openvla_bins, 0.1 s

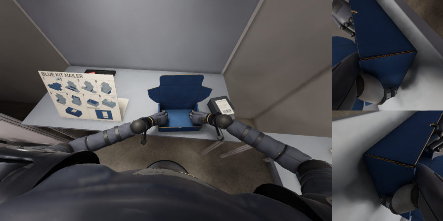R 200 36 734, 11 -26 96, -97 18 16, 4, tips 13 37 124, 20 57 124, 4 55 124, -12 60 120, -28 54 109. L -38 41 730, -5 -26 96, -100 0 -5, 13, tips 15 -31 125, 21 -61 125, 4 -58 124, -13 -61 121, -27 -62 109. Base. Camera 670, 0 -52 -85

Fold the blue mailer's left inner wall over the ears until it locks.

127 129 128 130 128 132 0 128 119 133 129 134 131 128 131 130 128 128 128 128 128 128 127 126 125 124 130 127 0 128 130 128 128 127 128 128 127 129 128 126 128 128 127 128 128 128 128
